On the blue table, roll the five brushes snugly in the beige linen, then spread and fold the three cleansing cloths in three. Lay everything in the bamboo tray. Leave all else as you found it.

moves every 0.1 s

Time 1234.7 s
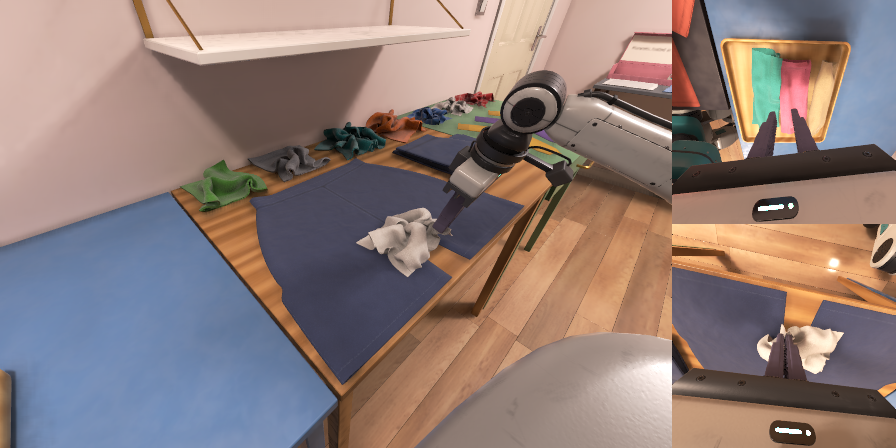C538 R553588360486596525429508430003e619546299 L376563229513598516421500562028e385533155 E465538

R484463504495491499500
R483461505495490499500
R483460505496490500500
R483460504496490500500e480472519
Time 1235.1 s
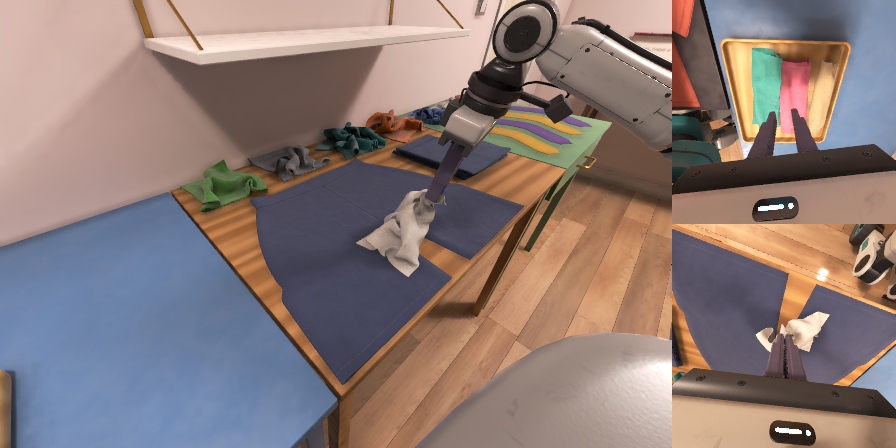C538 R545571362483597516440503420003e611536310 L376563229513598516421500562028e385533155 E465538

R482461502497489499500e479469517
R481460500498488498500
R480461499498487498500
R480461498499486498500
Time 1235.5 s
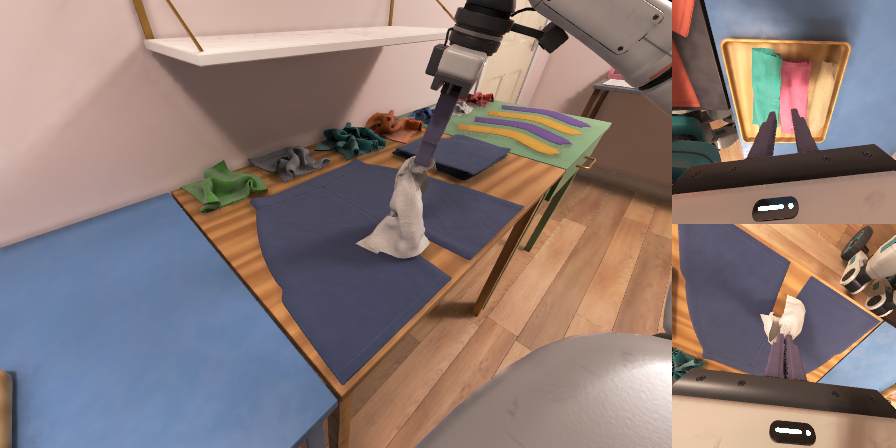C538 R537553362483598508456500410003e601523317 L376563229513598516421500562028e385533155 E465538

R480461497500486498500
R480461497500486498500
R481464498499487498500e472471504
R483468498499488498500e474469499
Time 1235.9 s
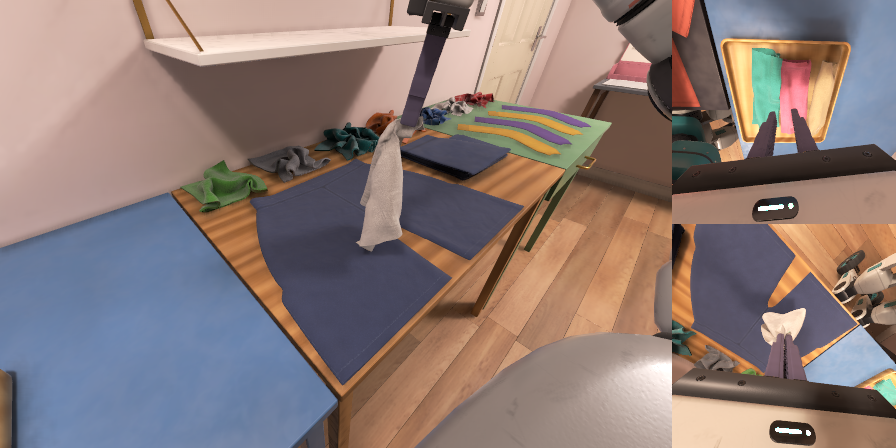C538 R528536361485599503477500403003e589511320 L376563229513598516421500562028e385533155 E465538

R487475498500491499500e481474496
R492483499500494499500e487481495
R496491500
hold
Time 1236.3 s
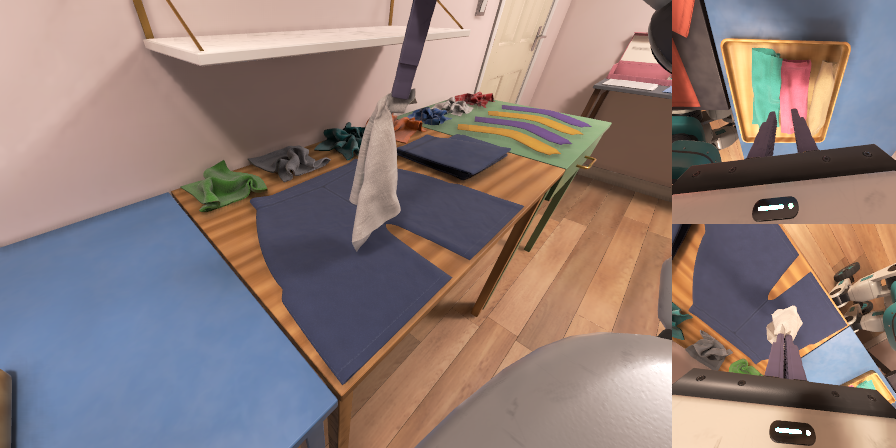C538 R524528360487599501486500401003e582502319 L376563229513598516421500562028e385533155 E465538

hold
hold
hold
hold
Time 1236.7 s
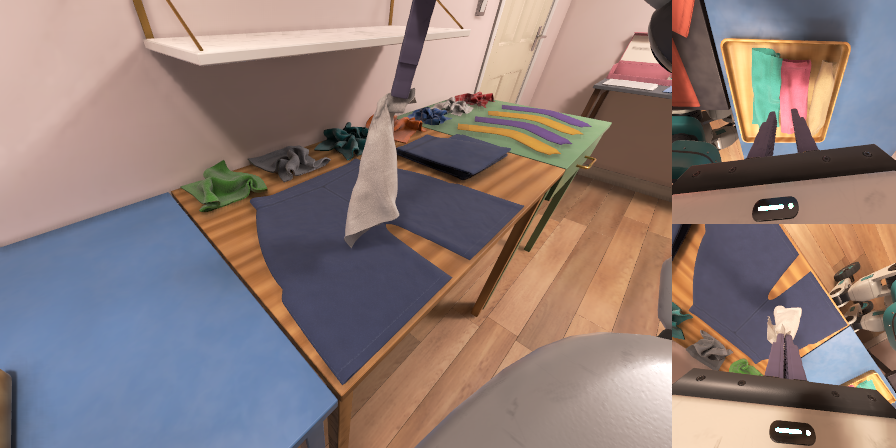C538 R524528360486599502486500401003e582502319 L376563229513598516421500562028e385533155 E465538

hold
hold
hold
hold
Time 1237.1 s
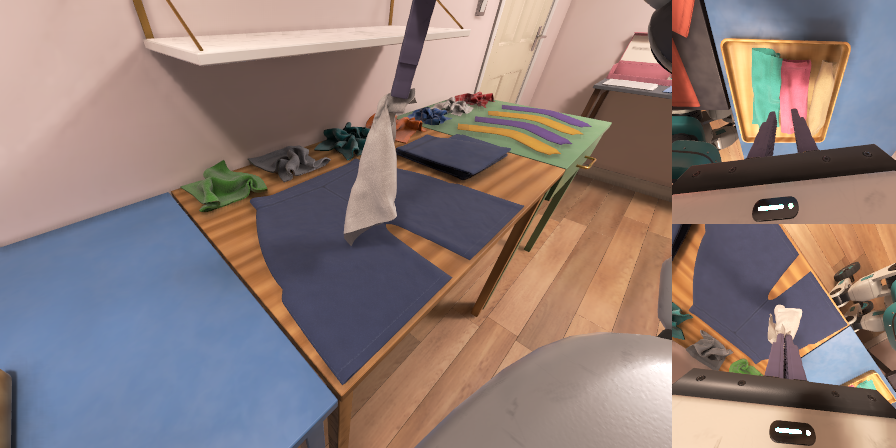C538 R524528360487599502486500401003e582502319 L376563229513598516421500562028e385533155 E465538

hold
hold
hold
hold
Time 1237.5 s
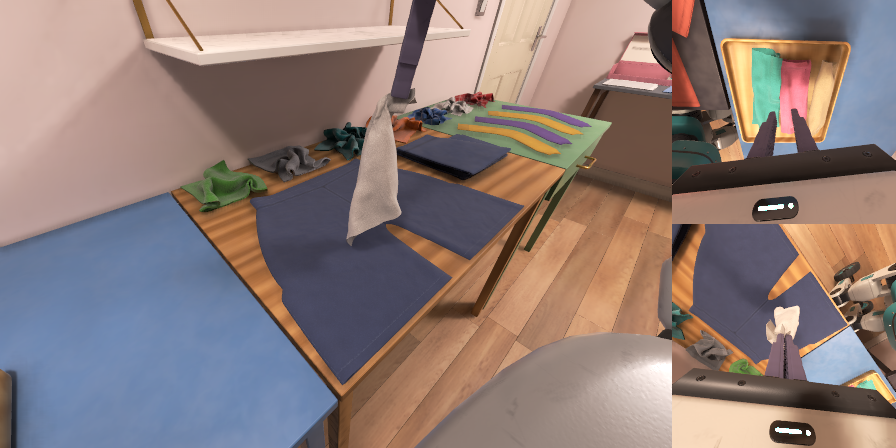C538 R524528360487599502486500401003e582502319 L376563229513598516421500562028e385533155 E465538

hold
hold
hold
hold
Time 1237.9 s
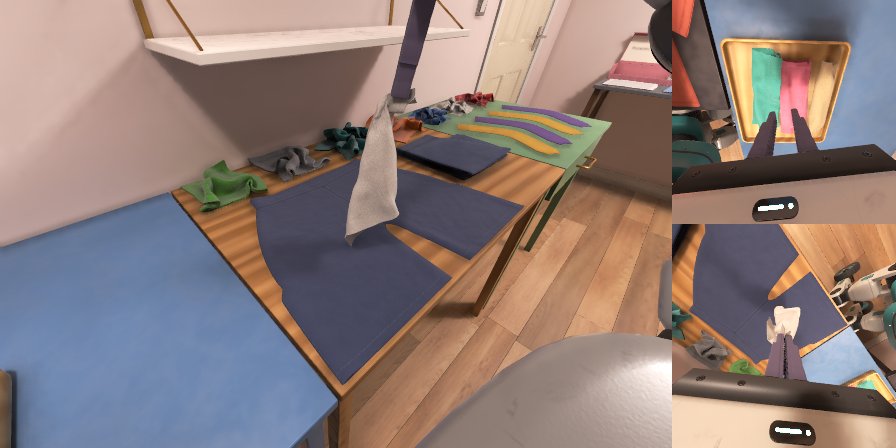C538 R524528360487599502486500401003e582502319 L376563229513598516421500562028e385533155 E465538

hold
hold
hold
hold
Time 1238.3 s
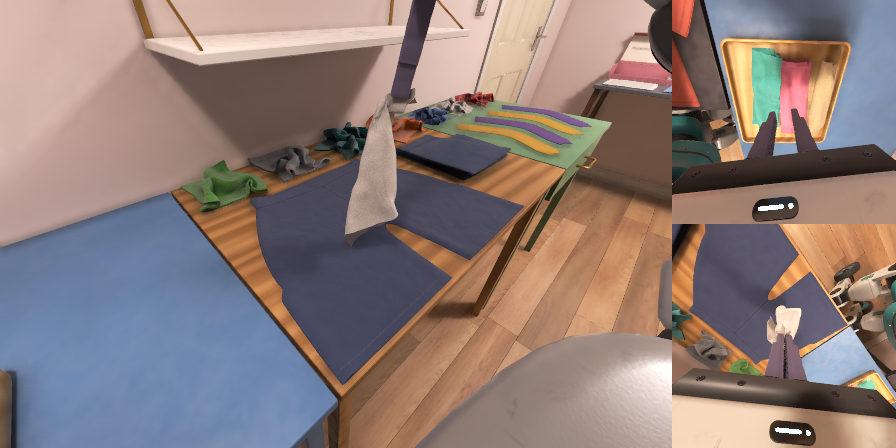C538 R524528360487599502486500401003e582502319 L376563229513598516421500562028e385533155 E465538

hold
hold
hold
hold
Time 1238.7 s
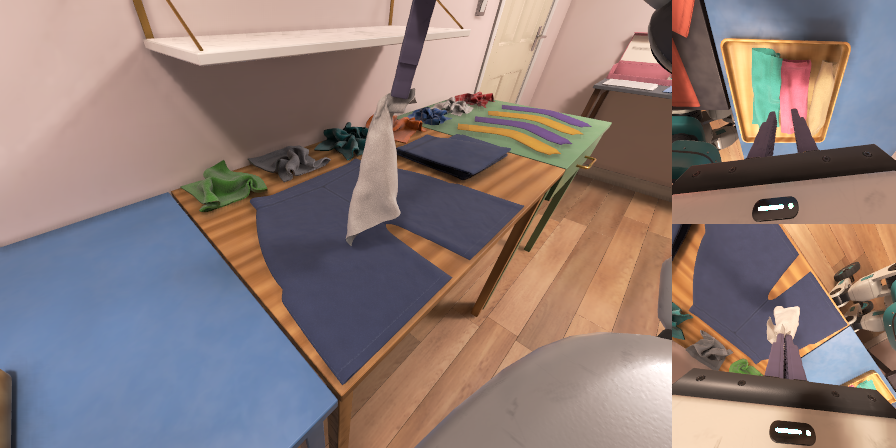C538 R524528360487599502486500401003e582502319 L376563229513598516421500562028e385533155 E465538

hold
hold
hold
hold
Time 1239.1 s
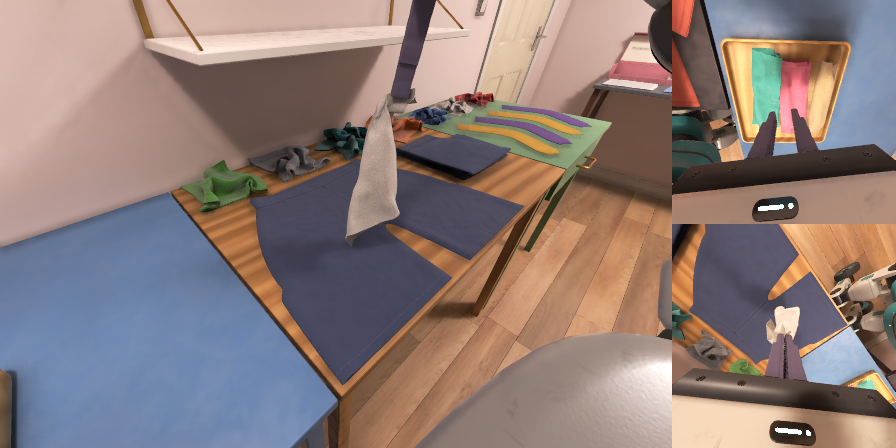C538 R524528360487599502486500401003e582502319 L376563229513598516421500562028e385533155 E465538

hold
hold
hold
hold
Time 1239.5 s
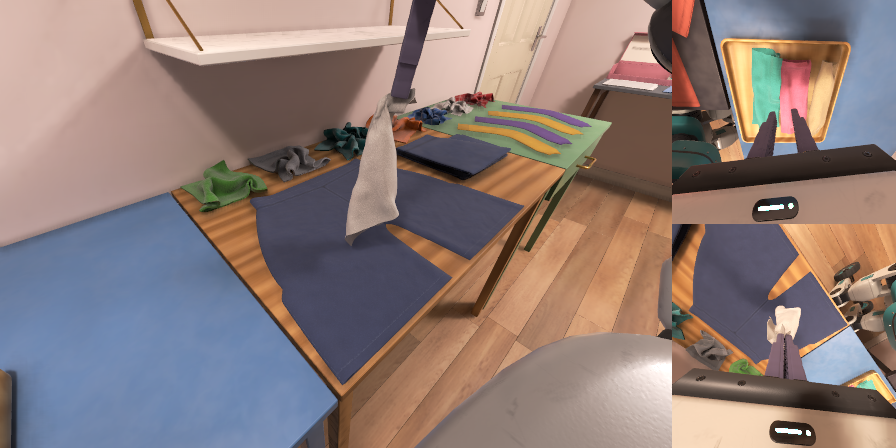C538 R524528360487599502486500401003e582502319 L376563229513598516421500562028e385533155 E465538

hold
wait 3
R494499497500497500500e498495498
R486497494500493500500e493490496
R476494489501490500500e486489498
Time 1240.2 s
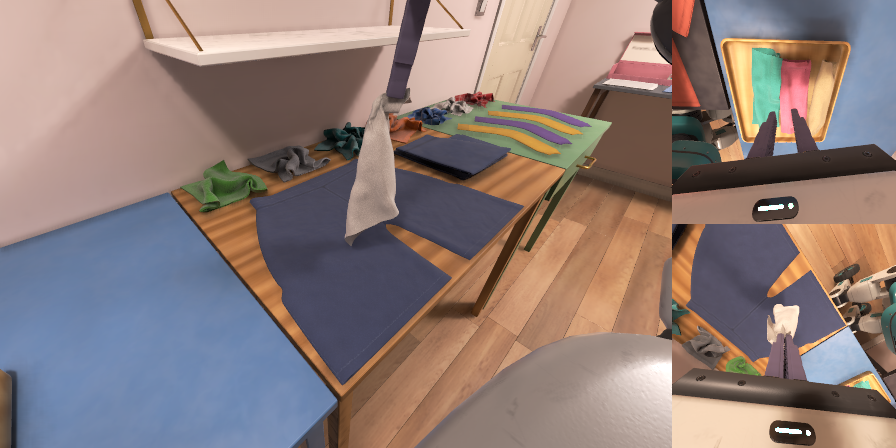C538 R521527359487599501491500400003e580500318 L376563229513598516421500562028e385533155 E465538

R468492486500487500500e480490501
R463491484500485500500e474489502
R461491483500484501500e471489502
R460490482500483501500e469490500
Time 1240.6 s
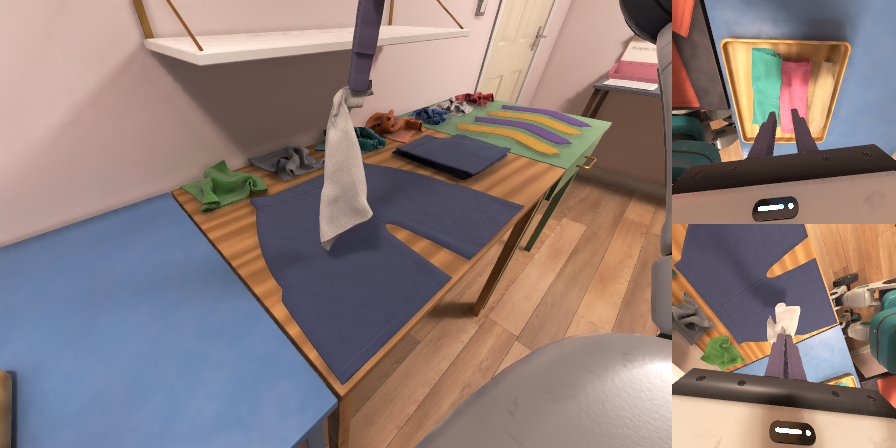C538 R506523352487599498513500401003e569495318 L376563229513598516421500562028e385533155 E465538

R460490482500484501500e467490499
R459492481500485501500e467492498
R459493480500485501500e467493497
R460495478499487501500e468494496
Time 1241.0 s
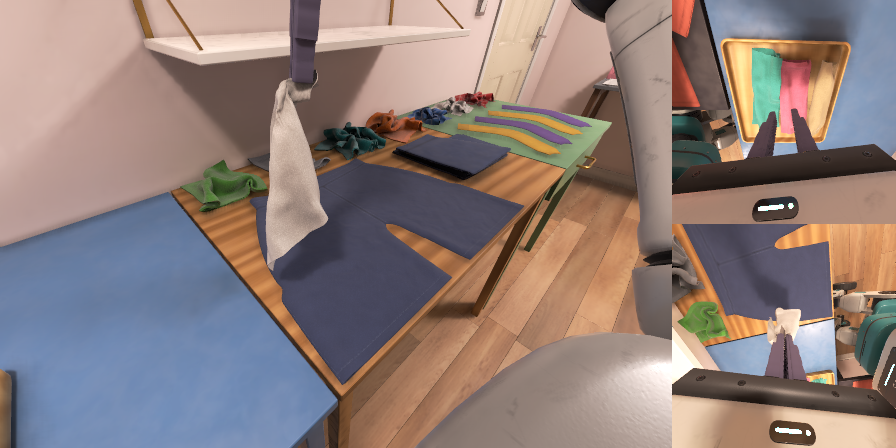C538 R488520343487599495537500407003e554491317 L376563229513598516421500562028e385533155 E465538

R460497476499488502500e470496495
R459498475499489502500e470497493
R459498474499490502500
R459499473499490502500
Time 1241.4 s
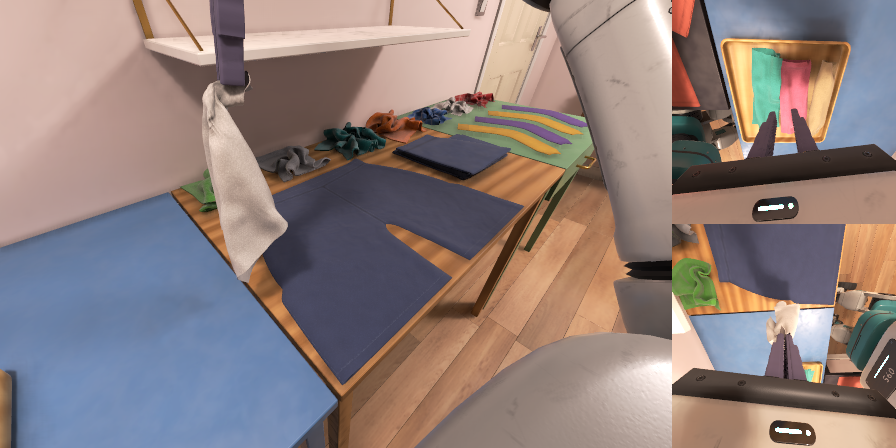C538 R469519332486599491552499415003e539489314 L376563229513598516421500562028e385533155 E465538

R459499474499490503500
R462499476499491503500
R466499478499492502500e468500484
R473499483499493501500e474501484
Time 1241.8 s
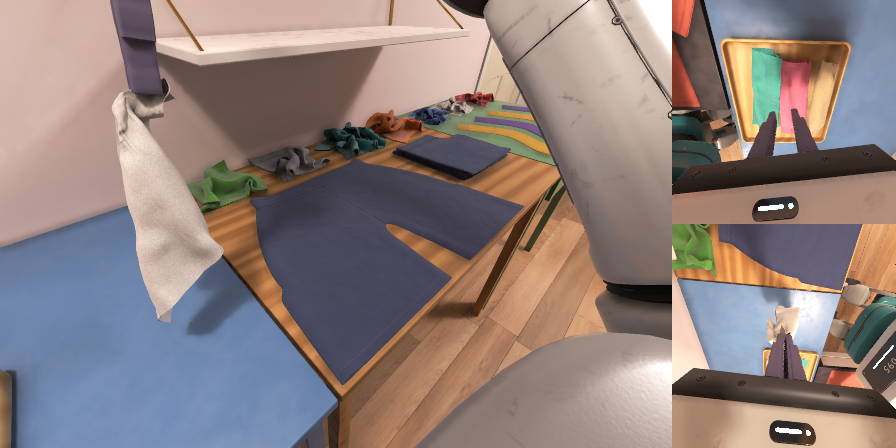C538 R453518321485598487564500423003e524490309 L376563229513598516421500562028e385533155 E465538

R482499488500495501500
R491500495
hold
R500500500
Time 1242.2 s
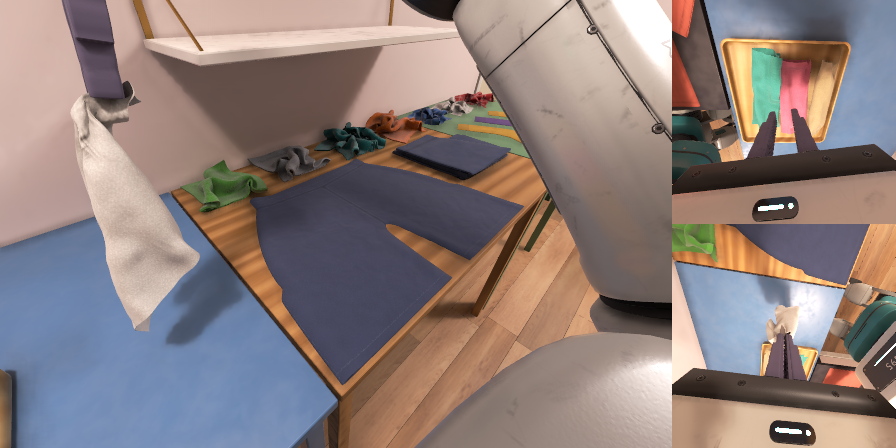C538 R448518318485598486567500426003e519490306 L376563229513598516421500562028e385533155 E465538

hold
hold
hold
hold
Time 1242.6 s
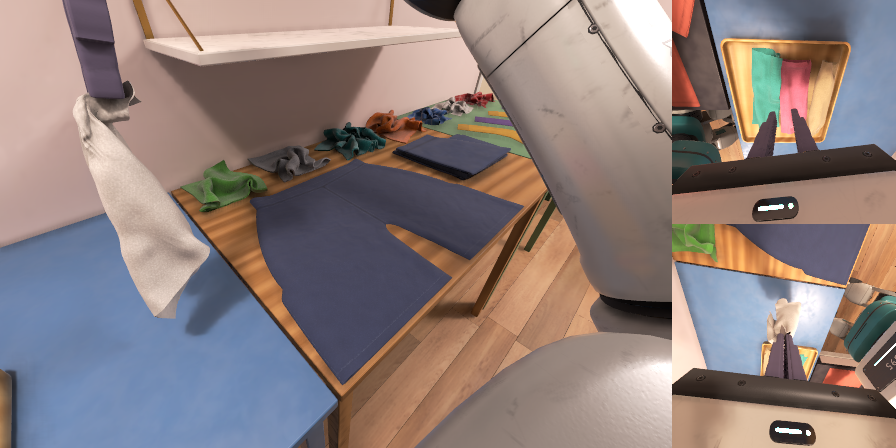C538 R448518318485598486567500426003e519490306 L376563229513598516421500562028e385533155 E465538

hold
E508500
E532499
E564497
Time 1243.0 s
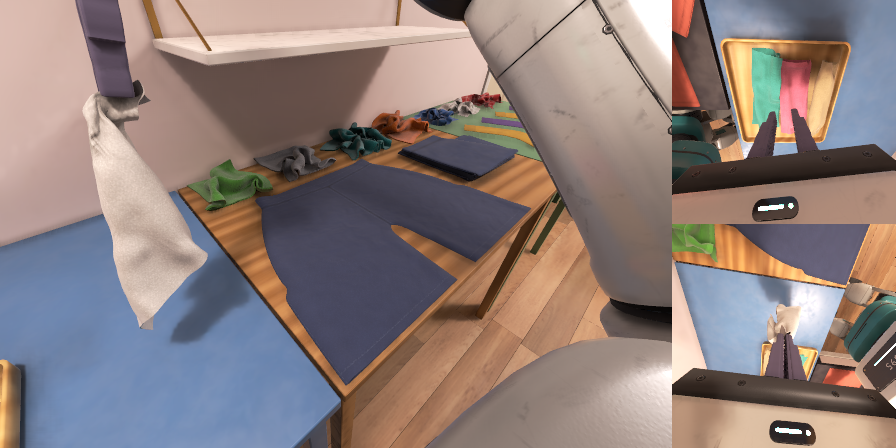C538 R452518320484598487564500423003e522490305 L377563235514598515424500565028e382533160 E467538

E596496
E615495
E618494
E604495
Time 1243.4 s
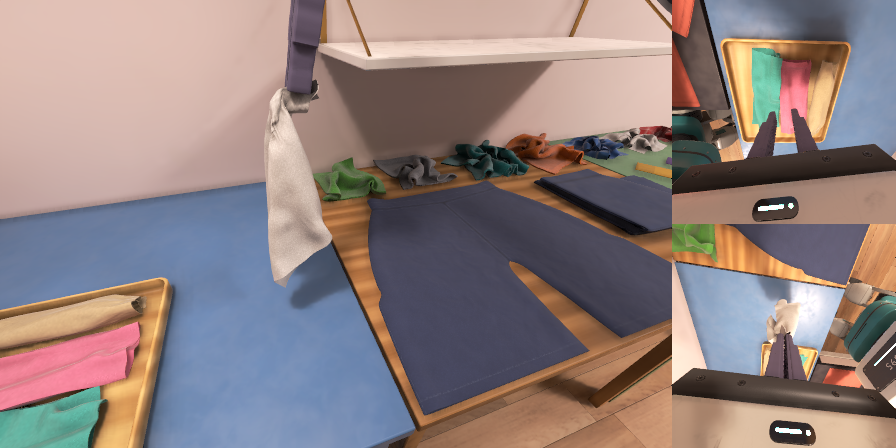C537 R497518332480598495524500403003e554491288 L392563288519598508460500592028e365533219 E493537

E573496
hold
hold
hold
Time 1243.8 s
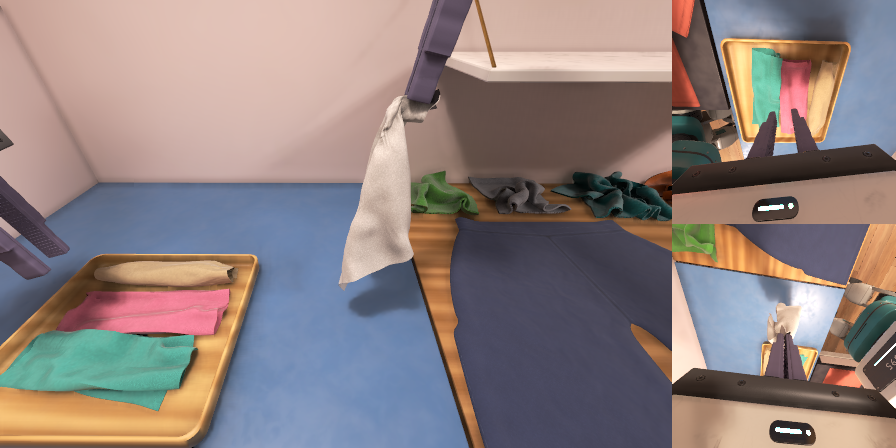C536 R523519330480598500499500400003e568491273 L411564313520598503484500599028e367534253 E508536

hold
hold
hold
hold
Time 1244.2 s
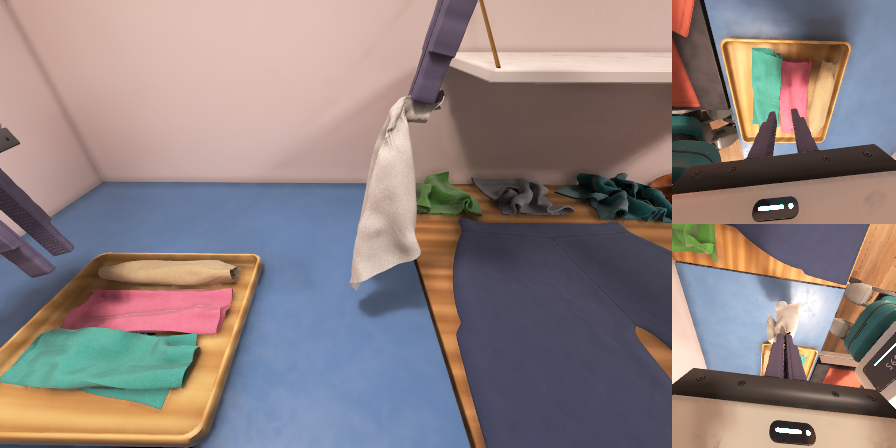C536 R524519330480598500499500400003e568491272 L411564314520598503484500599028e367534253 E508536

hold
hold
hold
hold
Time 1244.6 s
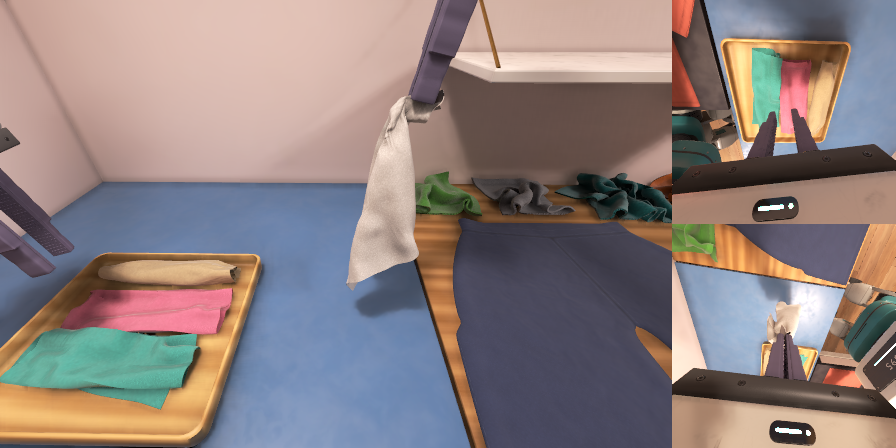C536 R524519330480598500499500400003e568491272 L411564314520598503484500599028e367534253 E508536

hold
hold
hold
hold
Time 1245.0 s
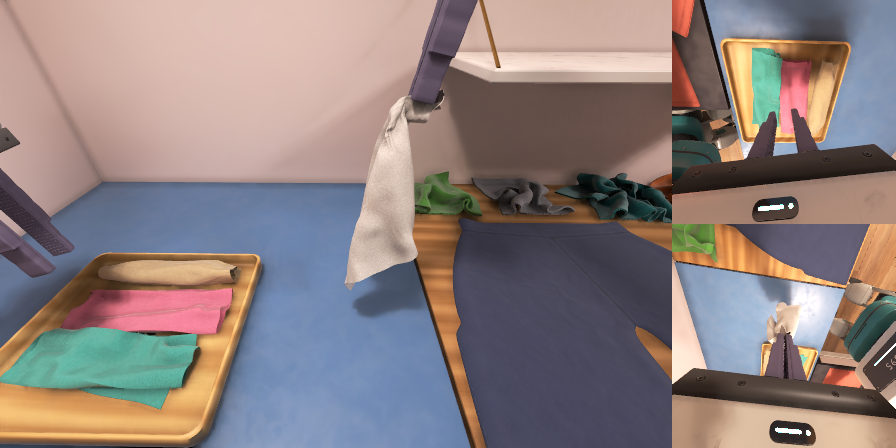C536 R524519330480598500499500400003e568491272 L411564314520598503484500599028e367534253 E508536

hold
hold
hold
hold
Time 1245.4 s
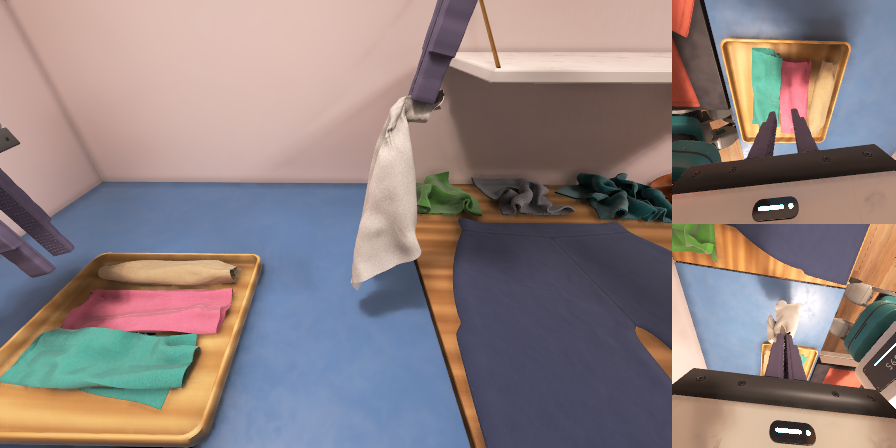C536 R524519330480598500499500400003e568491272 L411564314520598503484500599028e367534253 E508536

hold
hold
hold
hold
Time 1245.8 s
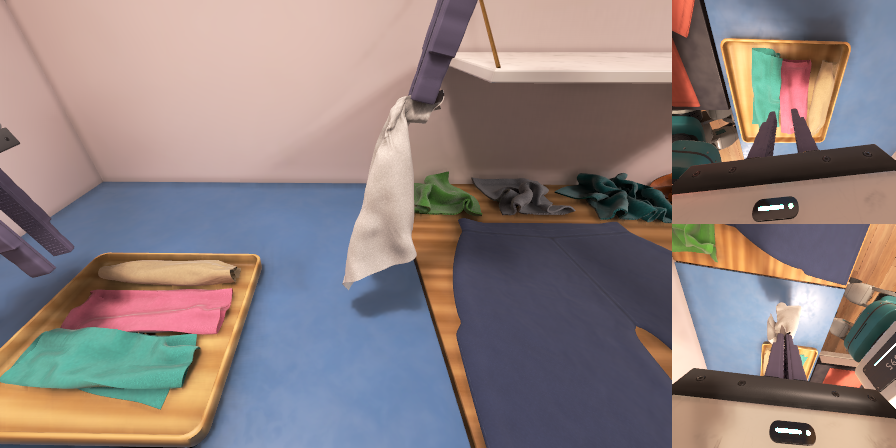C536 R524519330480598500499500400003e568491272 L411564314520598503484500599028e367534253 E508536

R499500500501497500500 L502500500500500499503
R499500500502493500500 L504501501501500497504
R498500500503490499500 L506502501501500496500
R497500500504487499500 L507502501501501495506
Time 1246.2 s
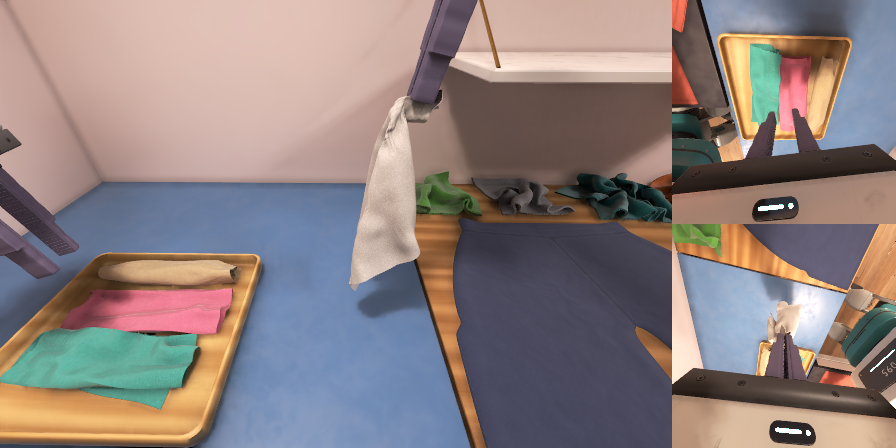C536 R523519330480598501508503400003e568491272 L413564314524597504484500599032e367534253 E508536

R497500501506485499500 L509502502501501494500
R498500501506484499500 L510502502501501494500
R497500500506483499500 L510502502501501494500
R496501500506483499500e504497497 L510502502501501493504
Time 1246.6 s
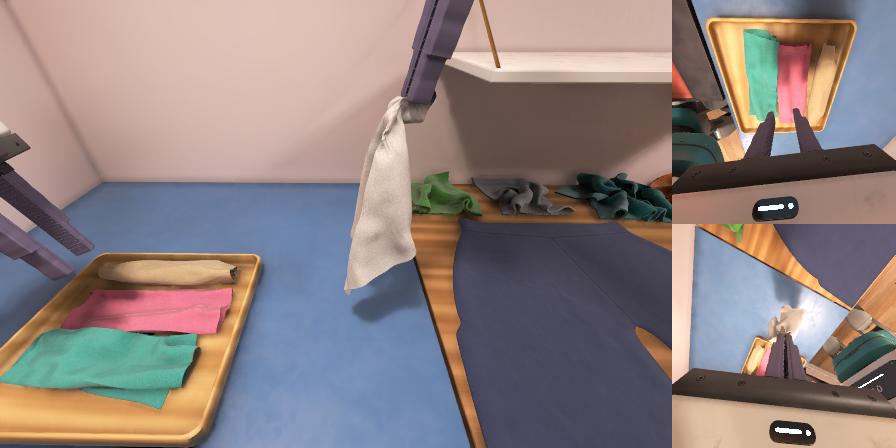C536 R522519330481598505532511406003e570491272 L417565315533594505486500599034e366536251 E508536

R497500500506483499500 L511501502501500493500
R497500500506483499500 L511501502501500493500
R497500501506483498500 L510502502501501493500
R496500501505483498500 L511503501501501493504
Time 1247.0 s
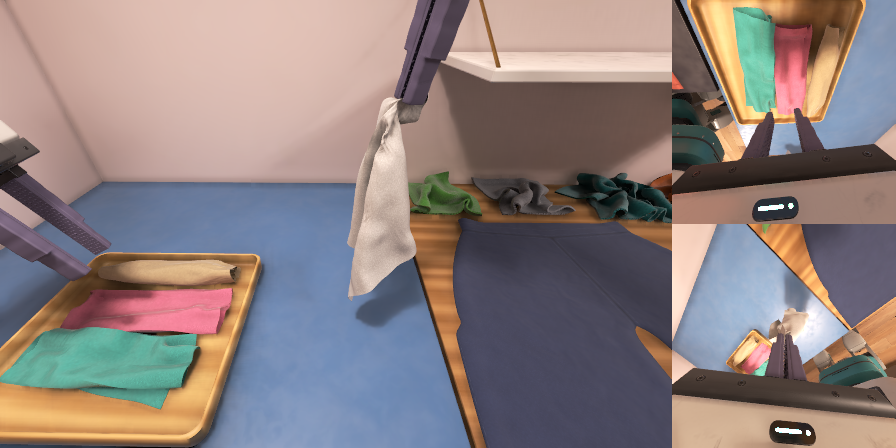C536 R520519330481598509556518419003e571490271 L422566316543590506487500599038e366537250 E508536

R496500500505483498500 L512503501501501493500
R497501500506483498500 L514503500500501493500
R497501501506483497500 L515503500500501492500
R496500501505483497500e500499498 L516503500501501491503
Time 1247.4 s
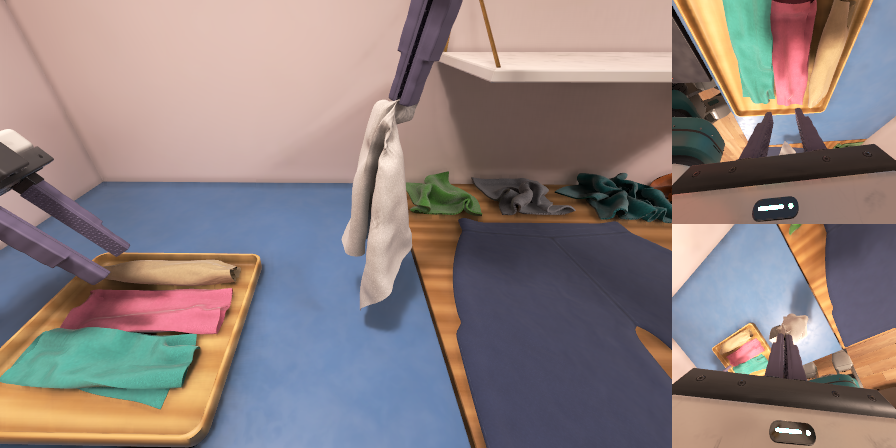C536 R519519330482598513576522438003e572491272 L428567316552585505489501599042e365538248 E508536

R496500500505483497500e500498498 L516503500501501492500
R497500500506483497500e502499499 L516502500501501492500
R497500501506484497500 L517502500501502491500
R497500500505484497500 L516503499501501491504
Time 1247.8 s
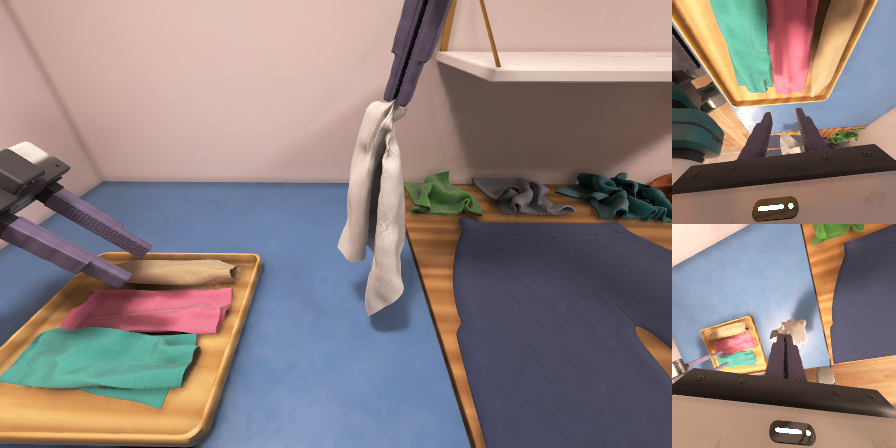C536 R517519331483597517590522462003e573490271 L435568316563577505491501600045e365540247 E508536

R496501500505483497500 L516504499501501492500
R497500501505483497500 L516503500501501492500
R497500501505483497500 L517502500501501492500
R496500500505483497500 L517502500501501493500
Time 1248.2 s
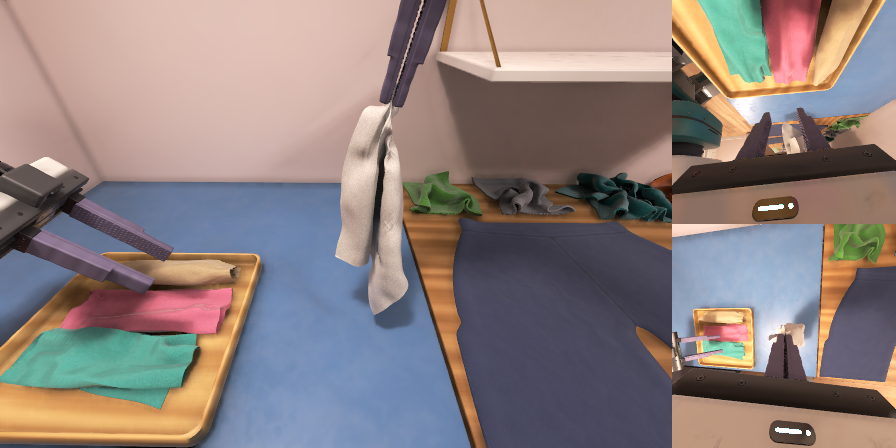C536 R516519331483597520597520489003e574491272 L443569316572569506492500600049e365541245 E508536

R496500500504483497500e500499500 L519503499501500493500
R497501501503483496500e498499500 L520502499500500493500
R497500500503483496500 L519502500500500494500
R496500500503483496500 L520502500501500494500
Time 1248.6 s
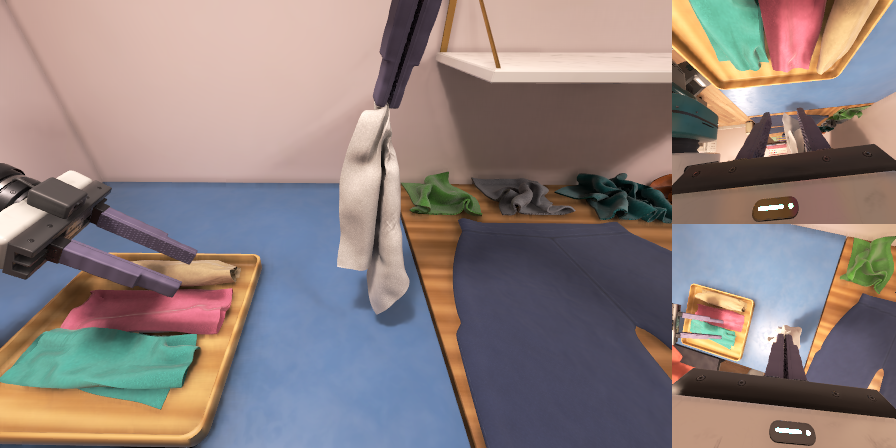C536 R514520331483596521598514516003e573492272 L451571316579562506493500600049e365541246 E508536

R496501500503483496500 L521502499501500494500
R496501500503482497500 L520502500500500494500
R497501501503482497500 L520502500500500494500
R497500501503483496500 L519502500501500495500
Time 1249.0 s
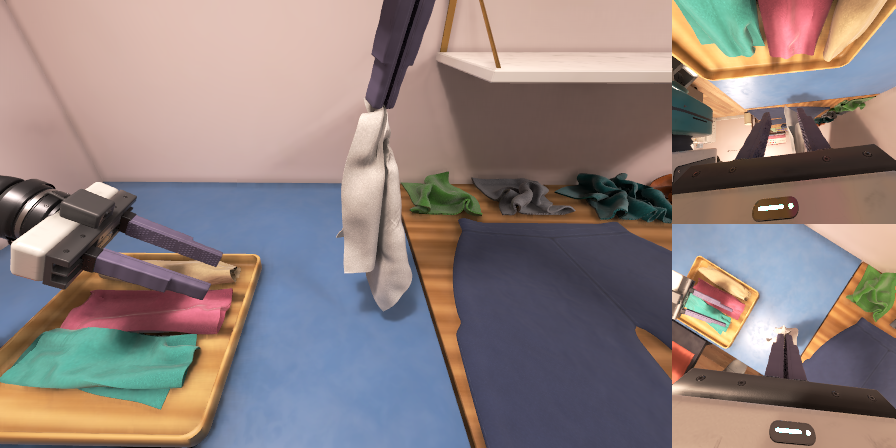C536 R512520331482596521590507542003e572493273 L460572316584554506493500600049e365541247 E508536

R497500500503484496500e497499499 L518502499501500495500
R497500500503486497500 L517501499500500495500
R498500500502489498500 L513501500500500496500
R498500500501492499500 L508501500501500497500
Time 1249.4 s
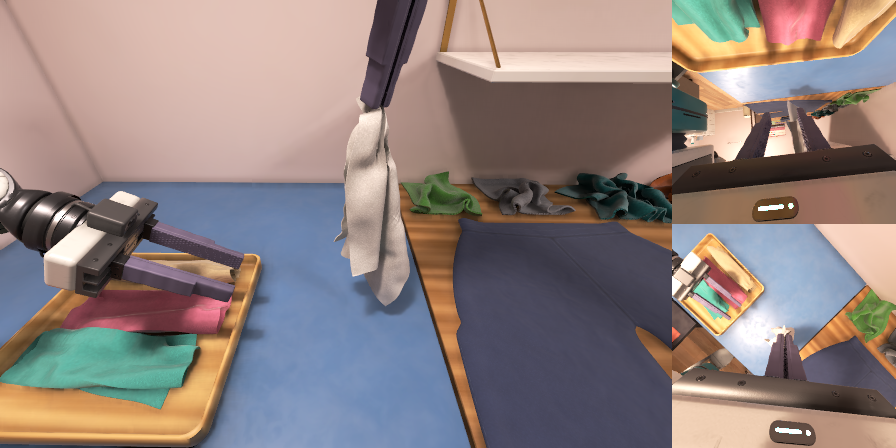C536 R511520331483596521579501561003e571493274 L467572315587548506493500600049e366541250 E508536

R499500500501496499500 L504500500
hold
hold
hold
